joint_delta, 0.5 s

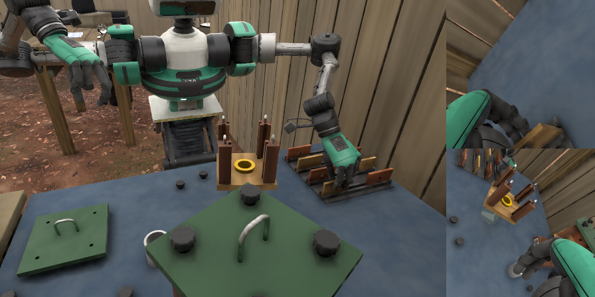R joints 132 89 -89 121 115 -80 -22, 405 -282 294, 13 -7 -99, 54 84 1, 44, tips 15 17 125, 23 76 126, 7 76 125, -10 40 66, -22 39 60. L joints 110 63 -113 104 52 -58 54, 585 309 49, 0 20 -98, -100 -2 -1, 4, tips 15 -35 124, 24 -54 125, 6 -54 126, -10 -40 64, -21 -39 58. Torso joints 198. Base. Camera 1057 -170 513, -82 26 -51, 30 95 0

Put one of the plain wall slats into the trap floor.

R499500499500499501500499t500500500i500500500m500500500r500500500l500500500 L569514526542566431461496t501487496i499505498m500507497r500500495l501500496 B500500500
